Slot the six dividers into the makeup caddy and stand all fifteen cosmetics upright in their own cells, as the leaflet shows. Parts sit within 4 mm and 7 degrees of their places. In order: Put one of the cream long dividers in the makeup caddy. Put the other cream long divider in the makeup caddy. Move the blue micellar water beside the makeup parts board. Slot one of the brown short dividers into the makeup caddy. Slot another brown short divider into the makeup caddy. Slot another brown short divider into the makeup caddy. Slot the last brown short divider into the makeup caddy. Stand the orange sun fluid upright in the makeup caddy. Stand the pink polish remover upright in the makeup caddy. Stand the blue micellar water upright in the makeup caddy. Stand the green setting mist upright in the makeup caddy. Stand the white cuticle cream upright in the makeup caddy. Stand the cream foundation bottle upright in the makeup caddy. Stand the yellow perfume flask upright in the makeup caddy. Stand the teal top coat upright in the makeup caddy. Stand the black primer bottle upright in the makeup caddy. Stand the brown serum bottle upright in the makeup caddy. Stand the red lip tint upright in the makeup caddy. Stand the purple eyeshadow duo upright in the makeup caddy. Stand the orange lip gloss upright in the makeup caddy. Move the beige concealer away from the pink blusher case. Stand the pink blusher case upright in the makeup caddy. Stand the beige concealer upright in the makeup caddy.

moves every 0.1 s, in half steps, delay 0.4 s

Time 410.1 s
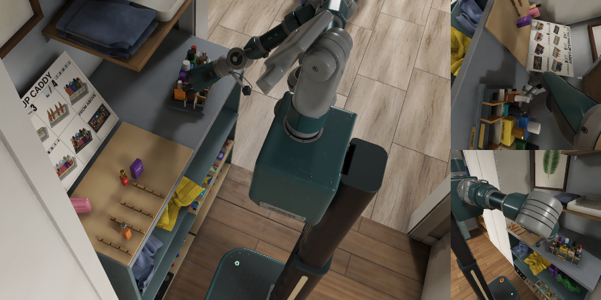C557 R491805508461580546422498437008t515536624i523560625m506557625r490543556l478542551e586709504

hold
hold
R499500491t502515495i498490497m500495498
hold
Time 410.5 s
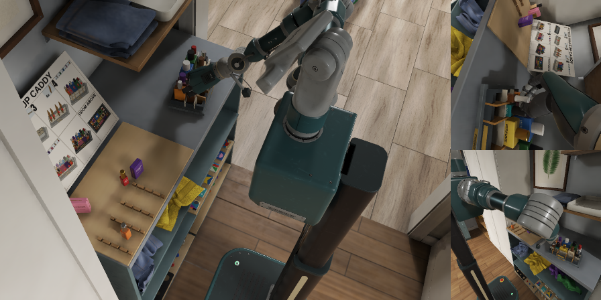C557 R491807508461580545422498437008t515536624i523560625m506557625r490543556l478542551e585710504

hold
hold
R498498494t501508498i499495498m500497499
Rt500501500i501500500m500499500
R498496494t500499500i500501500m500501500
